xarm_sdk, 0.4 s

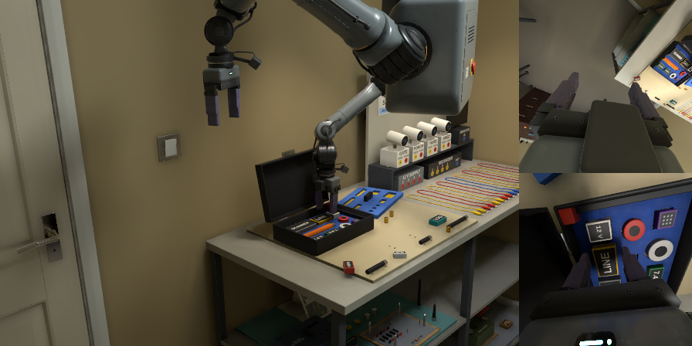R 405 -337 82, 0 0 -100, -94 35 0, 56. L 448 291 545, 0 0 -100, 0 -100 0, 94. Base. Camera -228 1445 803, 43 -85 -29, -90 -44 -4
right.set_servo_cartesian([404.6, -337.4, 81.8, 180.0, 0.0, -110.7])
right.set_gripper_position(508)
left.set_servo_cartesian([448.4, 290.8, 545.1, 180.0, 0.0, 0.0])
left.set_gripper_position(850)
base.move(0.0, 0.0, 0.0)

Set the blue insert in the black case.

right.set_servo_cartesian([361.5, -420.7, 97.5, 180.0, 0.0, -106.4])
right.set_gripper_position(273)
left.set_servo_cartesian([448.3, 290.7, 545.0, 180.0, 0.0, 0.0])
base.move(-0.1, -0.2, 0.0)
